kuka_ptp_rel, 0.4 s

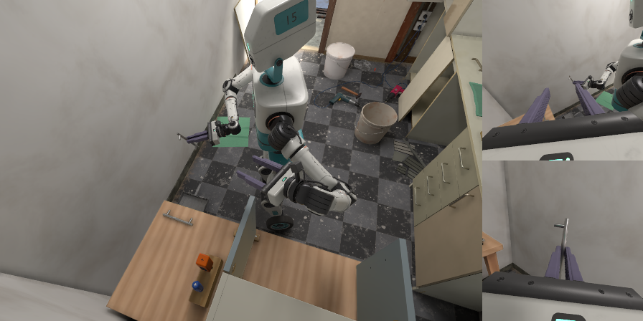R joints 46 19 -94 112 -34 -91 -94, 501 -3 139, 97 7 -21, 9 -99 7, 11. L joints 114 132 -57 107 -26 96 -38, 188 426 502, 68 -65 -33, -70 -72 -2, 66. Torso joints 396. Base. Camera 188 861 1187, 3 -56 -83, -100 3 -6

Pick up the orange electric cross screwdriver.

R: PTP_REL {A1 0.14, A2 2.18, A3 -2.03, A4 1.54, A5 -3.34, A6 3.23, A7 2.11}
R: GRIP(0.1)
L: PTP_REL {A1 -8.59, A2 -1.03, A3 3.58, A4 -3.26, A5 0.43, A6 0.86, A7 10.08}
